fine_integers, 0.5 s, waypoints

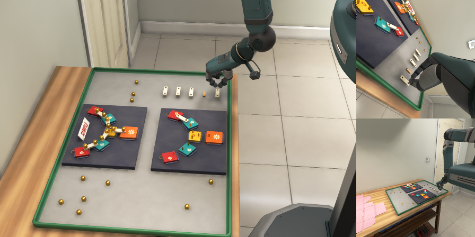R 425 -146 56, 0 -26 -96, 100 -5 2, 0, tips 16 39 122, 17 54 123, 6 43 73. Base. Camera 429 1045 945, 8 -75 -66, -100 -10 -1
42494,-14583,5556,21281,20198,-2671,0,1556,3893,12201,1668,5382,12283,619,4331,7293,0,0,0

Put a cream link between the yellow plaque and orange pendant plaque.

41891,-15597,4836,20701,20335,-3268,667,1493,3083,12435,1472,6257,12580,625,4334,7461,-7,0,0
